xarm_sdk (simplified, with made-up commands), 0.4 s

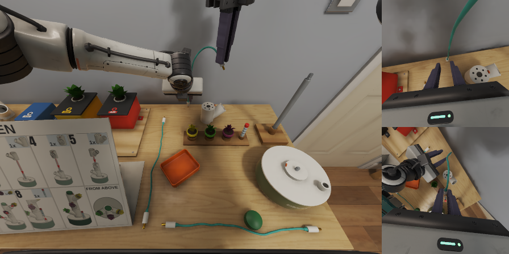R 572 -92 289, 0 0 -100, 71 -71 0, 12. L 639 25 92, 61 -2 -79, -3 -100 0, 31. Base. Head 0 49. Camera 148 0 461, 66 0 -75, 0 -100 0
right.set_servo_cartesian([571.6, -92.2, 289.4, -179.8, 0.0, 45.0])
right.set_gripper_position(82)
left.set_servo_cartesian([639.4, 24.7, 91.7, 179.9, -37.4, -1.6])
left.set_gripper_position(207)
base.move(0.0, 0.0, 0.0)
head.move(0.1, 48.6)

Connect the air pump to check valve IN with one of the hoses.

right.set_servo_cartesian([571.4, -92.4, 289.5, -179.8, 0.0, 45.1])
right.set_gripper_position(0)
left.set_servo_cartesian([642.5, 23.9, 85.1, 180.8, -38.8, -5.8])
base.move(-0.2, 0.0, 0.0)
